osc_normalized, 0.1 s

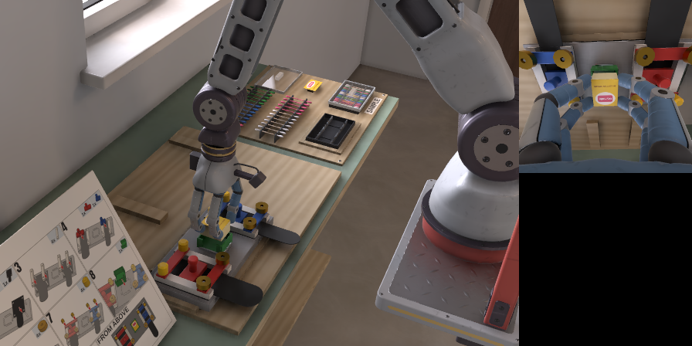R 692 72 89, 0 0 -100, 1 100 0, 32, tips 18 -24 146, 18 23 146, -18 23 146, -18 -24 146. Camera 245 1003 899, 30 -77 -56, -91 -40 6

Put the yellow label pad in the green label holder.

[0.006, -0.001, -0.007, 0.000, 0.000, 0.000, 0.73, 0.000, 0.000, 0.000, 0.000, 0.000, 0.000, 0.000, 0.000, 0.000, 0.000, 0.000, 0.000]
